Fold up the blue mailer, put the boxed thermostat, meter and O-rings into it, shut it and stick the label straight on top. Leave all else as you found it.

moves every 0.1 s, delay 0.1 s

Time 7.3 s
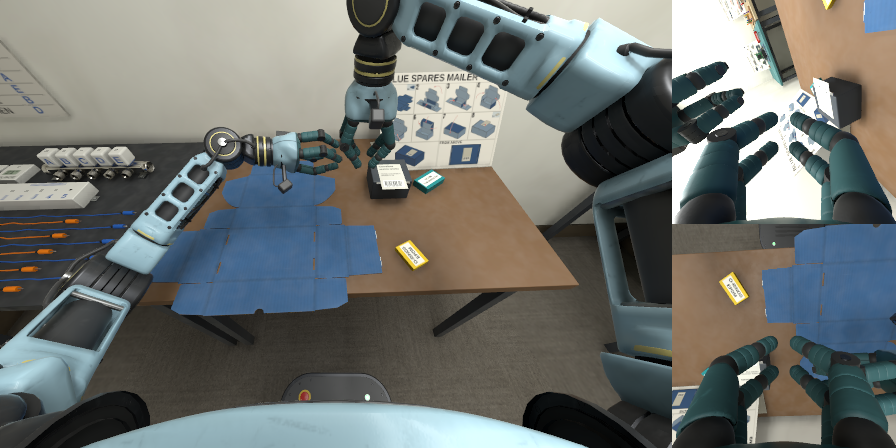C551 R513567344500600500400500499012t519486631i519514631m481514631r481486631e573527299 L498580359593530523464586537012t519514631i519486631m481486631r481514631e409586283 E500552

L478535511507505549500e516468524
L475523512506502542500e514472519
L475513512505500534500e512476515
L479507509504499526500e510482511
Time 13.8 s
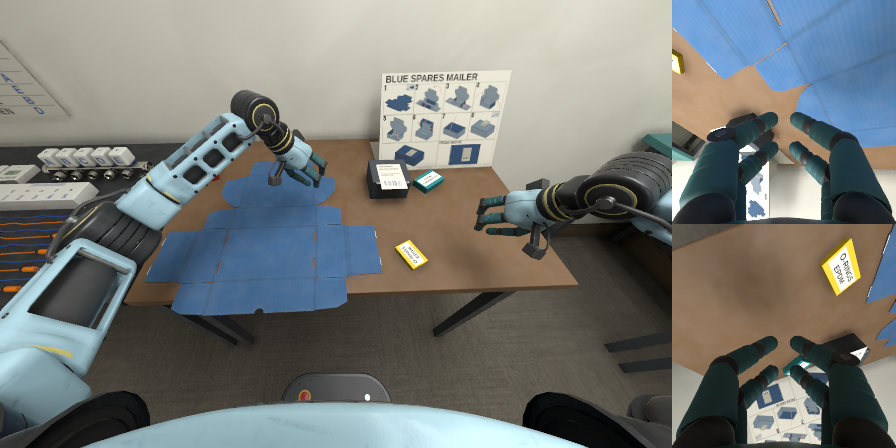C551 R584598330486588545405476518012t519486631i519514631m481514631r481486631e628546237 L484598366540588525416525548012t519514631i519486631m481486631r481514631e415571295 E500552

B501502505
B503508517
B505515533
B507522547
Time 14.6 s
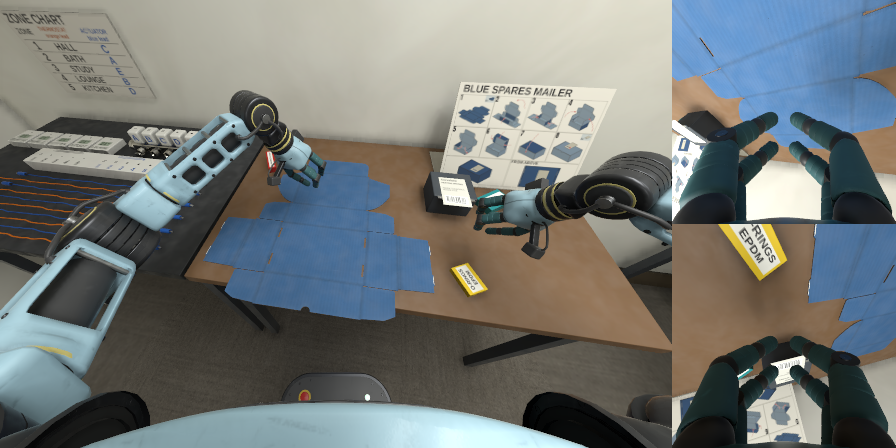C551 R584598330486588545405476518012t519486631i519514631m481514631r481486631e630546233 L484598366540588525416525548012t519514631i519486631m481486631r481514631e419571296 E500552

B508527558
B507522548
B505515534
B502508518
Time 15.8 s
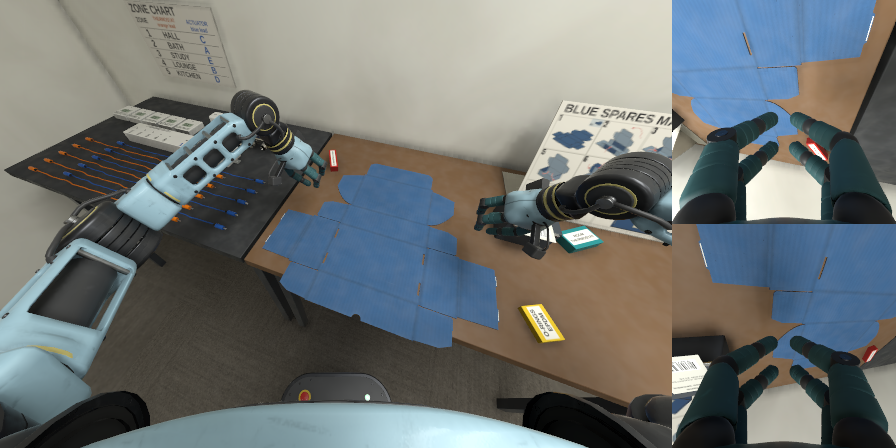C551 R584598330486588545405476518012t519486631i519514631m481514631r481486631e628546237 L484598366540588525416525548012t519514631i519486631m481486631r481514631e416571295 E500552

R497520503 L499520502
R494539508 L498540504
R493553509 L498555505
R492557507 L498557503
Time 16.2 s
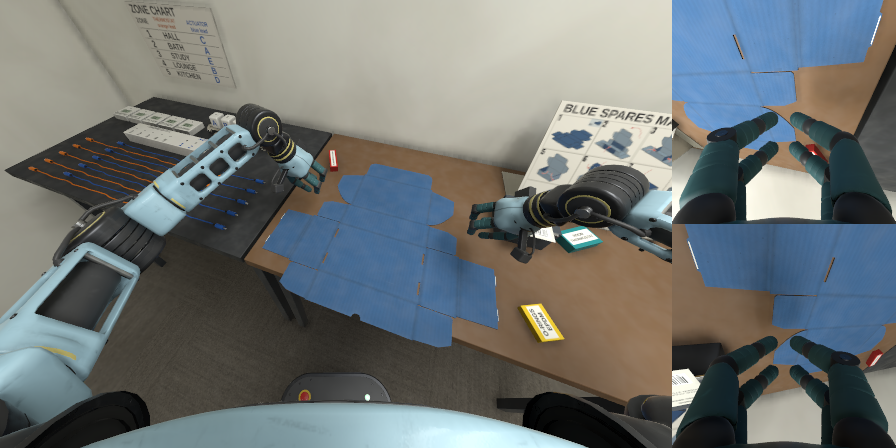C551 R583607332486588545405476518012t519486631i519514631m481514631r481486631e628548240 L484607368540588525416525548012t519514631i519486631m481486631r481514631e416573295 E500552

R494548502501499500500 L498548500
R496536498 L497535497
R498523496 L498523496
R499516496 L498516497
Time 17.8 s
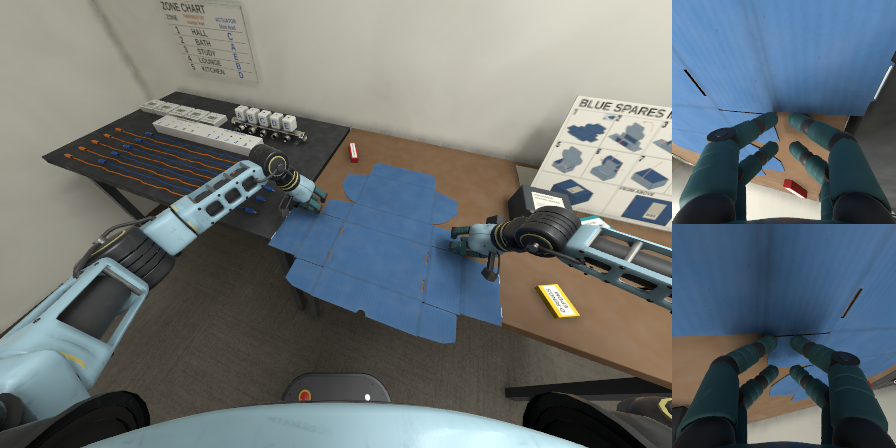C551 R582625333486588546404476517012t519486632i519514631m481514631r481486631e630556247 L484625368541588526416525548010t518512630i519486631m481486631r481514631e419581293 E500552

Lt501506502
hold
L500504500
hold
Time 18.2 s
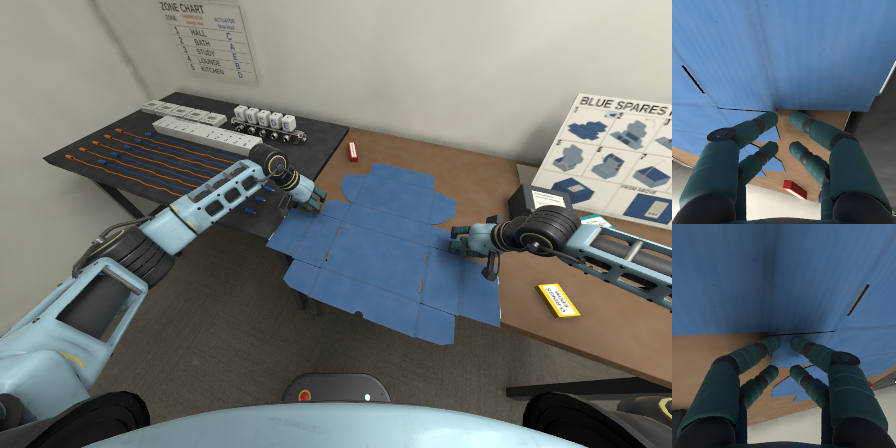C551 R581626333485588545405476517009t519489630i519514631m481514631r481486631e627556246 L483625368539588526415524548011t519513631i519486631m481486631r481514631e416581292 E500552

Rt500493502 Lt500506503
hold
Lt500507503
Rt500493503
hold
Rt499492503
hold
R500500499500500500500 L500500499500500500500t500508502
R499500496 L499501496
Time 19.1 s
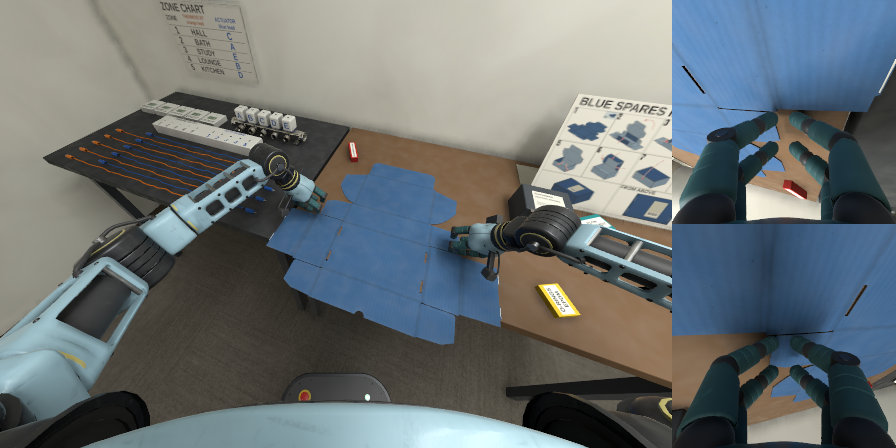C551 R581626333485588545405476517011t518487631i519514631m481514631r481486631e628556246 L483625368539588525415524548011t519513631i519486631m481486631r481514631e417581292 E500552

R499500493t500492502 L498501493
R498500490 L498502490500500499500t500507502
R498500490t501493502 L497502490
R498500493t501495501 Lt500504501
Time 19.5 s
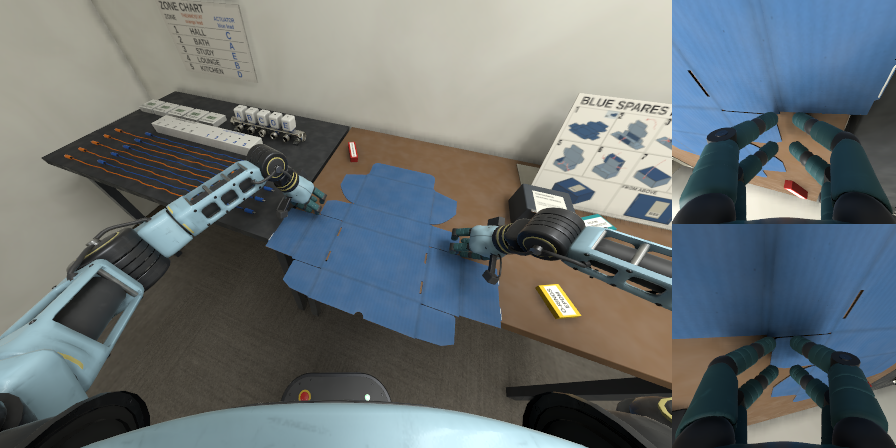C551 R581625331485588545405475517014t517484632i519514631m481514631r481486631e628554244 L483625366539588526415523548014t518516632i519486631m481486631r481514631e415581291 E500552

Rt502497501 Lt501503501
Lt501502501
R499501498499501500500t502499500 Lt501501501
Rt501500500
Rt501501500 Lt502501500
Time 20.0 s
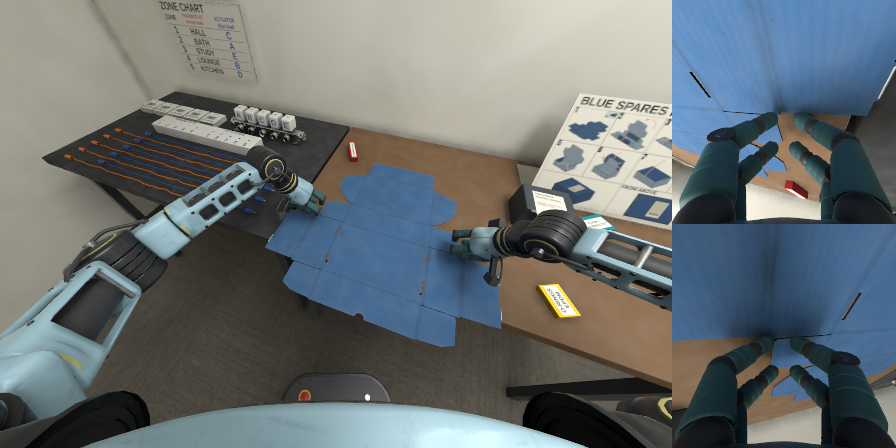C551 R580625329486588545404476517016t519482632i519514631m481514631r481486631e628553243 L482625365539588526416524548014t518517632i519486631m481486631r481514631e414582290 E500552

R499501499500500500500 Lt502500500
R499501498t501502500 L499502497
R498501495 L498502494
R497501493 L498502492t501500500
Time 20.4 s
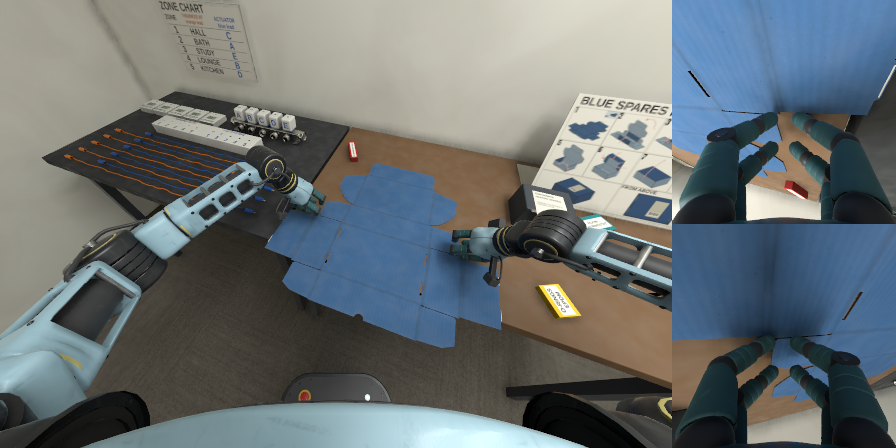C551 R580625329486588545404476517014t519484632i519514631m481514631r481486631e628554243 L482625364539588526416524548013t519516632i519486631m481486631r481514631e414582290 E500552

Rt500501500 Lt501500500
L499502496
Rt500501499 Lt501499500
hold
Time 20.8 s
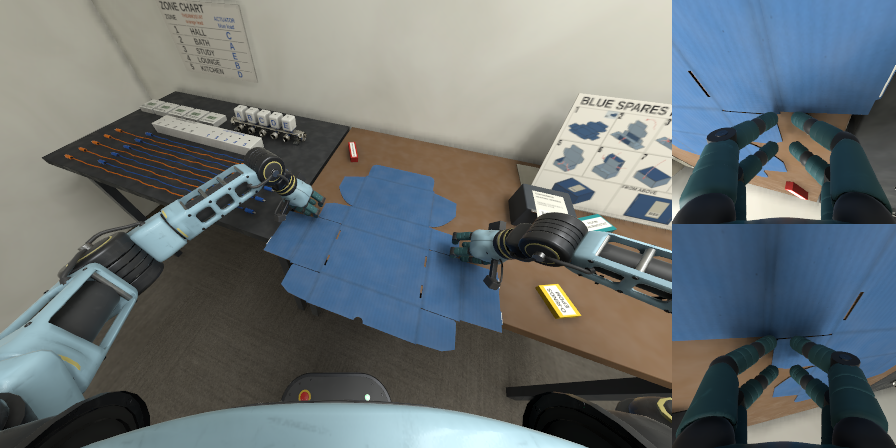C551 R580625327486588545404476517013t519485632i519514631m481514631r481486631e628553242 L482625363539588526416524548013t519515631i519486631m481486631r481514631e412582289 E500552

R498500499t500502499
R500492498500501501500 L500494498
R504472498500502503500 L502476498500500499500
R509458499499504506500 L506462492501503498500t500499500
R512461499498507511500t500500501 L512463476503507496500t499500500
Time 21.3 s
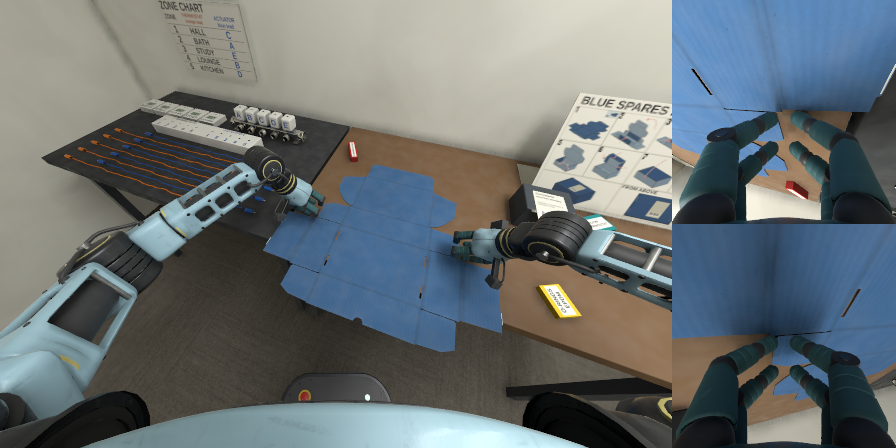C551 R580622327485588545405475518011t519487631i519514631m481514631r481486631e628551241 L482623362540588525416524548012t520514631i519486631m481486631r481514631e412581289 E500552

R512474501497511516500 L517475460505511494500t499500500
R512485503496513519500t500499500 L520487450505514493500
R512491504496513519500 L522493446505516493500
R512495505496513519500 L522496444505516492500
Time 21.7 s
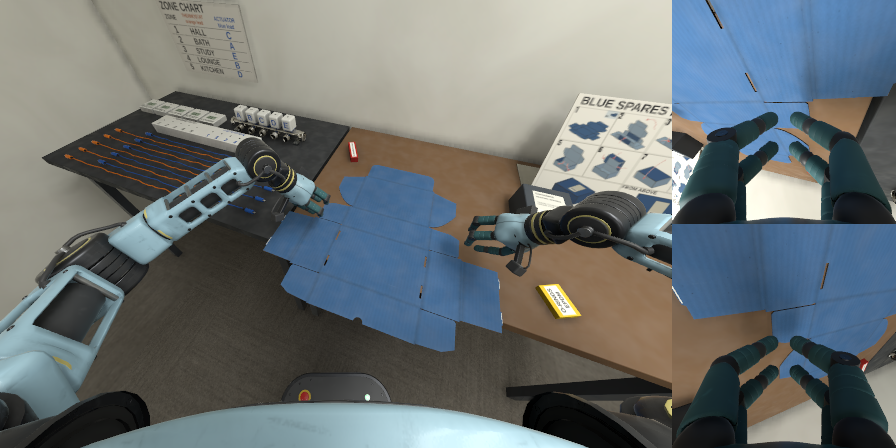C551 R585612328476587544413461530011t519486631i519514631m481514631r481486631e628544236 L488612352547584525423526558012t519514631i519486631m481486631r481514631e407581286 E500552

R512497505496513519500 L523497444506516492500
R512498504496513519500 L522497443506516492500
R511498504497513519500 L522497443506516492500
R511499503496513519500 L523496443505516492500
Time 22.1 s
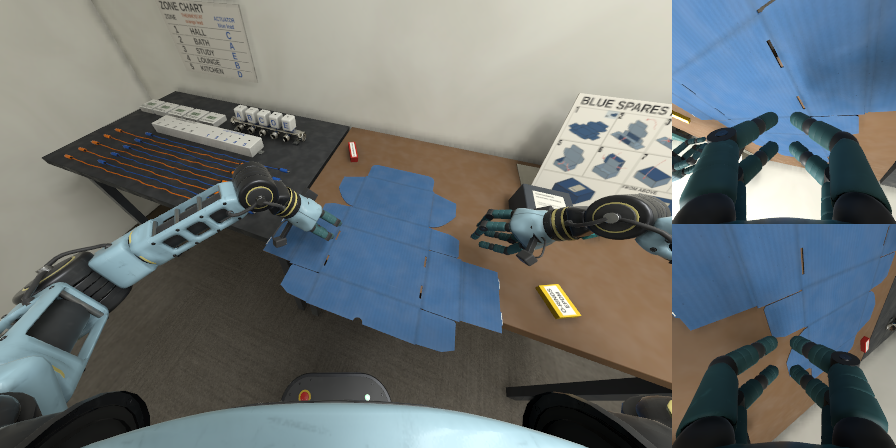C551 R589610330463582544431444546012t519486631i519514631m481514631r481486631e628543234 L496611333558578522437526573012t519514631i519486631m481486631r481514631e401584280 E500552

R511499504496513519500 L523497444505516492500
R511500504496514518500 L523497444505516492500
R510500504496514518500 L522498444506516492500
R510500503496513519500 L522497444506516492500
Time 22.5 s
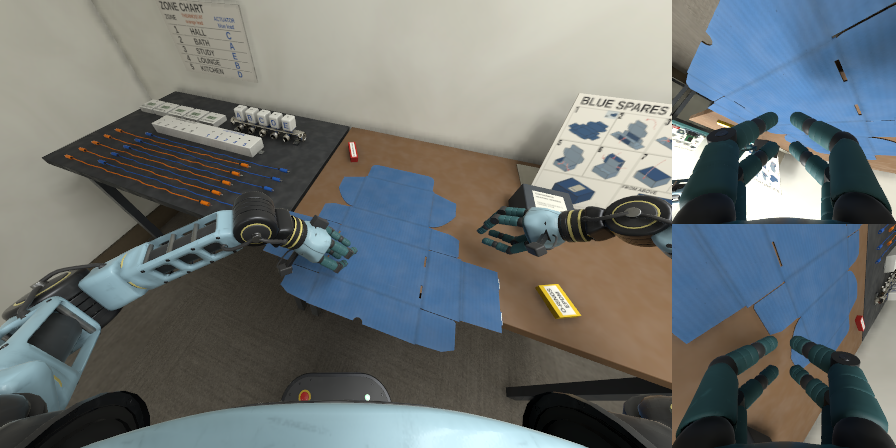C551 R592610331453575546450435557012t519486631i519514631m481514631r481486631e628544234 L504610316567572516452526584012t519514631i519486631m481486631r481514631e399588275 E500552

R510500503497513519500 L522501445506516492500e501510492
R510500503497513519500 L520512450505515493500e502512490
R510499504496514518500 L516525459504512494500e502514487
R510499504496513519500 L509537474e501514484
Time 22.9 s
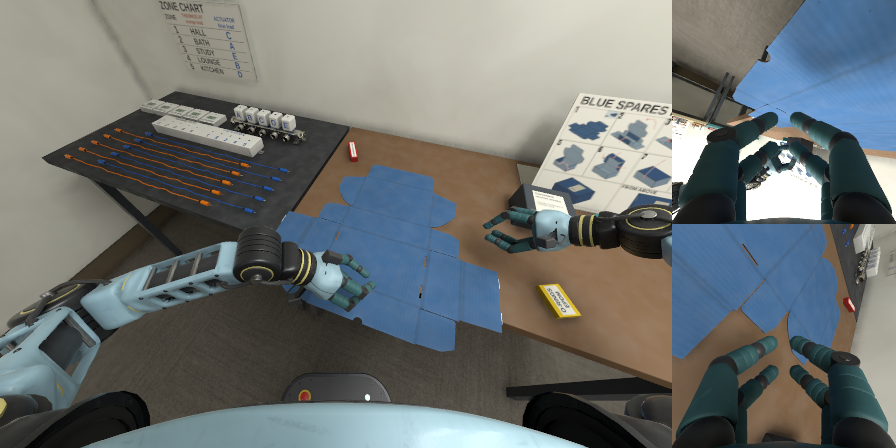C551 R595610333445566550476429567012t519486631i519514631m481514631r481486631e628545234 L513610297576565508471522593012t519514631i519486631m481486631r481514631e399592272 E500552

R508502506495512518500 L503542487
R503507510493510516500 L500538495
R497512514490508514500 L499532498500501500500
R495515516488506513500 L500527501
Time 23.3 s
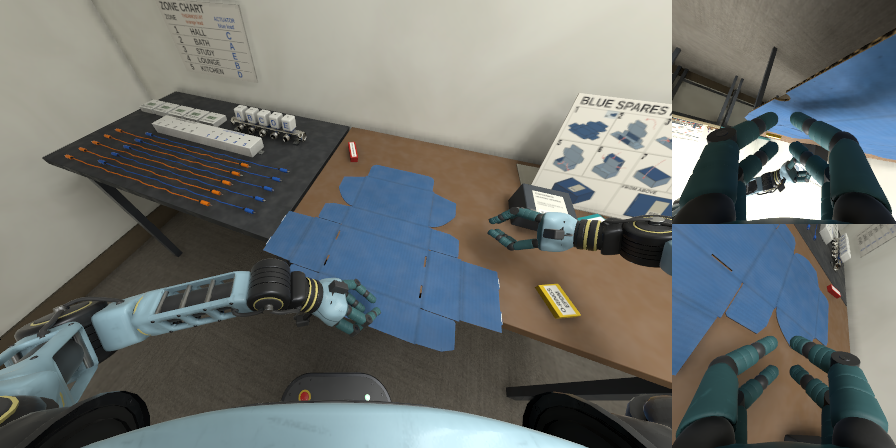C551 R599611336438556556506432574012t519486631i519514631m481514631r481486631e628548236 L516624288579561504480521596012t519514631i519486631m481486631r481514631e399596266 E500552

R494516517487505513500 L500526503
R494516517487505512500 L501525505
R494514515489505511500 L501522505
L501514503
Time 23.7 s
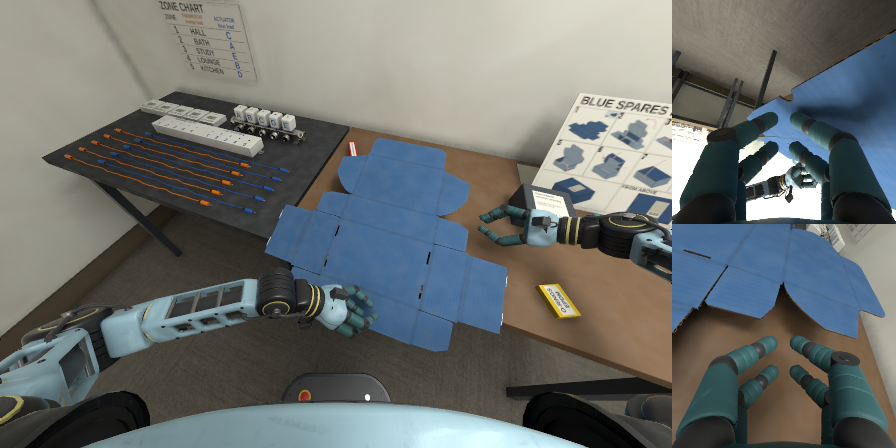C551 R597616342433554551521447582012t519486631i519514631m481514631r481486631e628555244 L517633289579561503481521596011t519514631i519486631m481486631r481514631e400598265 E500552

R497503503 L500506501
hold
hold
Lt500501500
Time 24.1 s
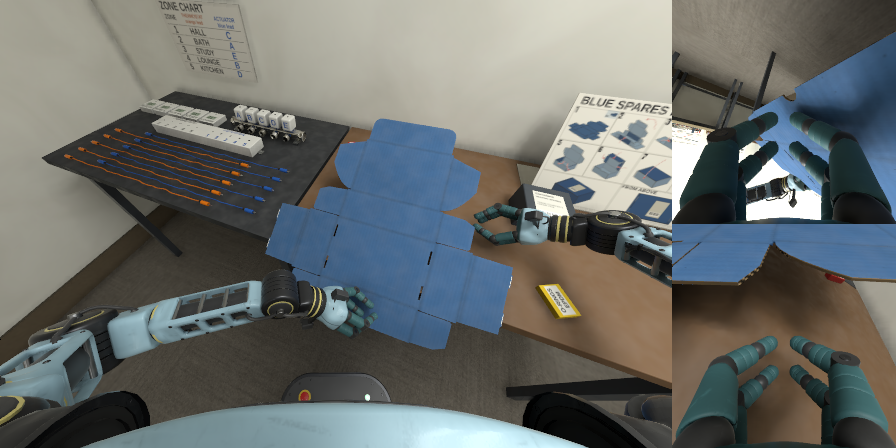C551 R596619344431553550526453584012t519486631i519514631m481514631r481486631e627558247 L517637290579562503480521596011t519513631i519486631m481486631r481514631e401599264 E500552

L499500500
L498500501
hold
L498500500t500502500
hold
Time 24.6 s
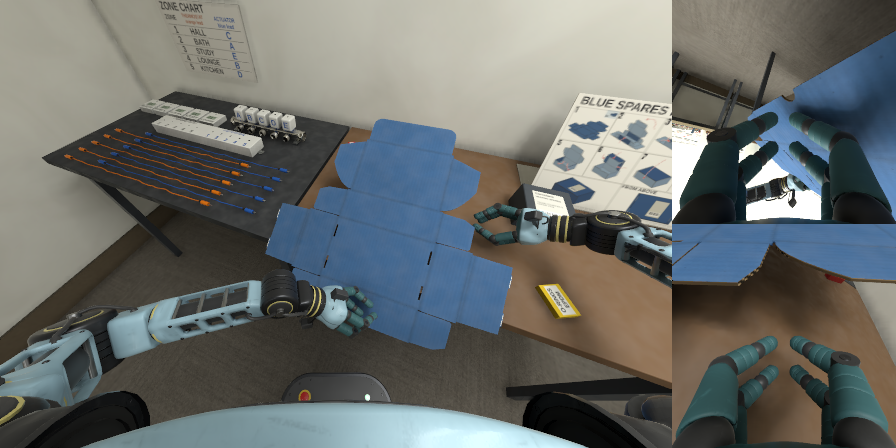C551 R596619344432553550526453584012t519486631i519514631m481514631r481486631e627558247 L517637290579562503480521596011t519513631i519486631m481486631r481514631e401599264 E500552

Lt500503501
hold
R498499500
R485501507500497502500 Lt500502501
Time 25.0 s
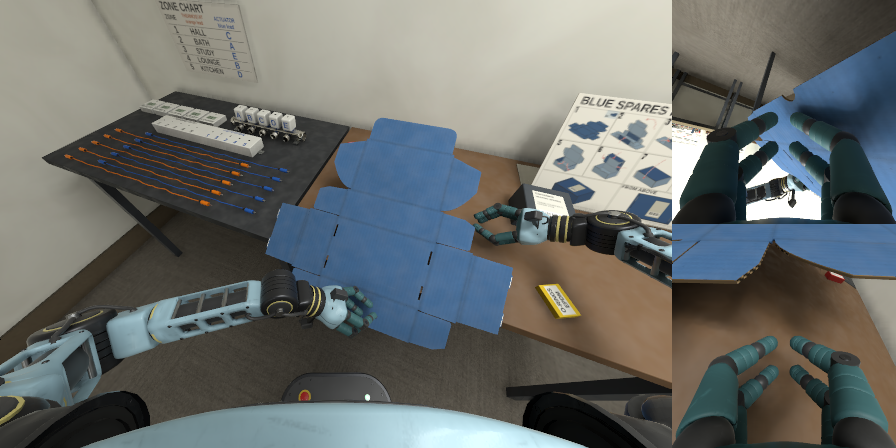C551 R596619344432553550526453584012t519486631i519514631m481514631r481486631e627558247 L517637290579562503480521596012t519514631i519486631m481486631r481514631e401599264 E500552

R468502517501494503500
R455503524502491506500
R451502526503491509500
R455501522504492513500
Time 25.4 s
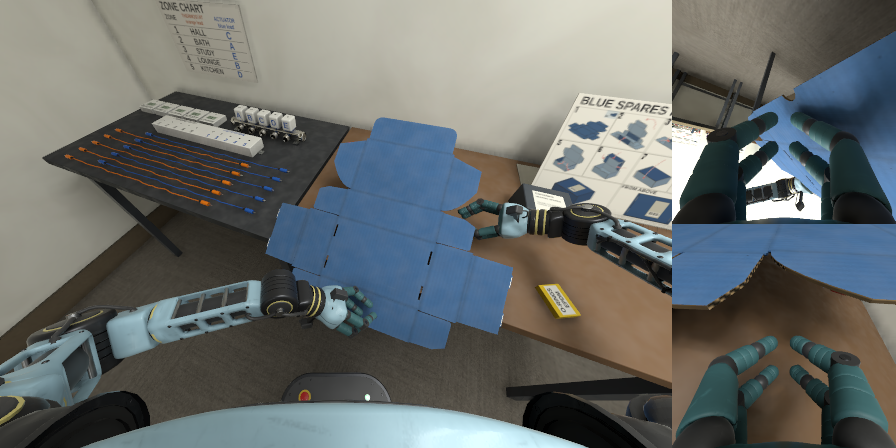C551 R585620350425549545522453586012t519486631i519514631m481514631r481486631e625563252 L517637290579562503480521596012t519514631i519486631m481486631r481514631e401599264 E500552

R461500518505494517500
R469499513506495519500 Lt500501501
R475498509507496519500
R481497506507497519500
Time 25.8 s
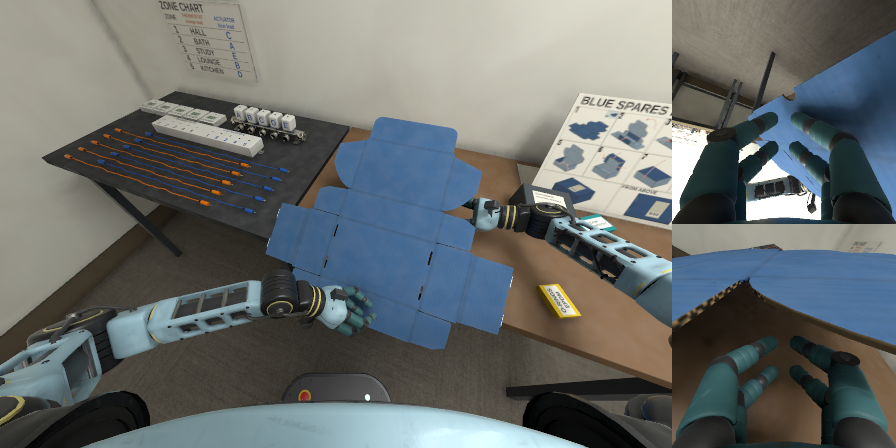C551 R572619356414530541524453585012t519486631i519514631m481514631r481486631e620573262 L517637290579562503480521596012t519514632i519486631m481486631r481514631e401599264 E500552

R485496505507497519500 L499499499
R490497503505498514500 L497485497500499500500t500501500
L495467495501497499500
L493460504502491499500e491492499
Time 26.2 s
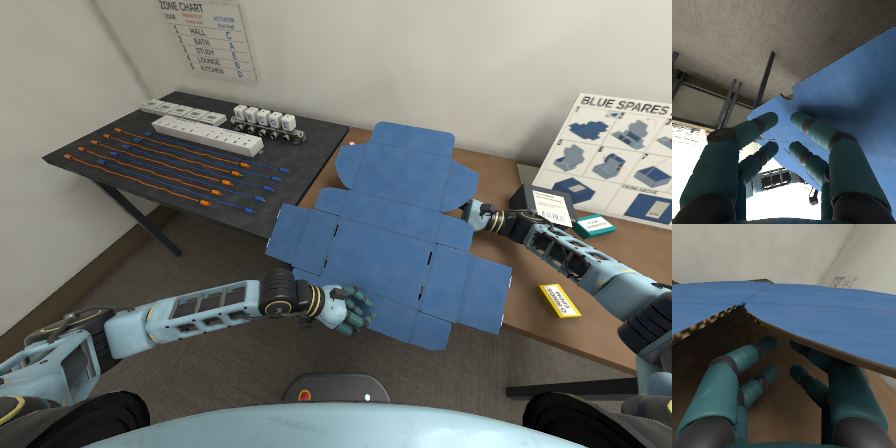C551 R567618358408509539531453583012t519486631i519514631m481514631r481486631e614581266 L516634290579562504479521596012t519514632i519486631m481486631r481514631e401599264 E500552

L492465519503484498500e494496497
L493473531503479498500t500499499e499502496
L493478537504477497500e503507495
Re500497502 L493479538504476497500e507510495
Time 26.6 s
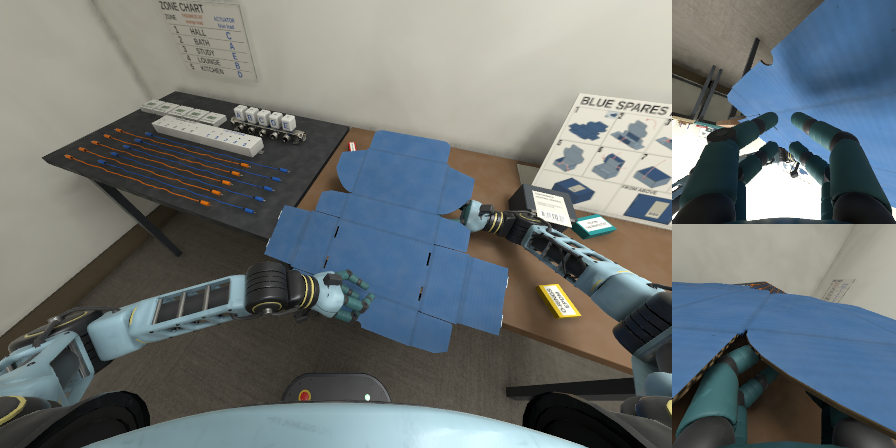C551 R567618358408508539531453583012t519486631i519514631m481514631r481486631e614581267 L514623296578560517465518592013t519515631i519486631m481486631r481514631e399597263 E500552

L493480539504476497500
L493484542504477497500
L493491545504479498500
Ri500500499 L493506538504484499500
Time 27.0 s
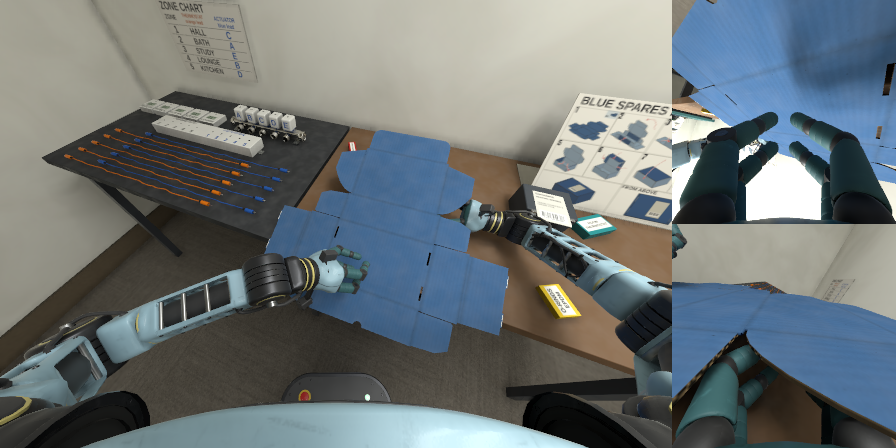C551 R567618358408508539531453583012t519486631i519514631m481514631r481486631e614581267 L511616312570556543439516578012t519514631i519486631m481486631r481514631e402601262 E500552

L495522526502491499500e506507496
L497530513e502505493
L498531505e500504493
R497498498506498499500 L499522500
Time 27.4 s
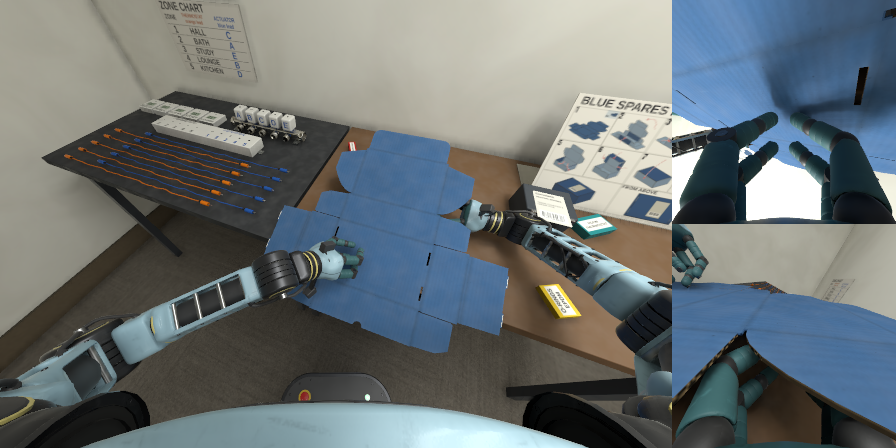C551 R567618358408508539531453583012t519486631i519514630m481514631r481486631e614581267 L510622322566554552432515571010t518512630i519486631m481486631r481514631e405604261 E500552

R494497497513496497500 Lt501503502
R492496496518494496500i500500501 L500515499
R491495496521494495500 Lt503505503
R491494495522493495500 Lt504507504
